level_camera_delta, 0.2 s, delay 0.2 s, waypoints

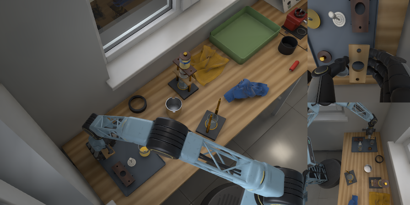R -318 1470 569, 0 100 0, -81 0 -58, 51, tips 0 -38 176, 30 35 178, 0 36 178, -30 36 178. Camera 1564, -4 87 49, 100 5 0

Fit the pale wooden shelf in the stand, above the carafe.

R565424500500523499486t500515497i500492499m500492499r500491498
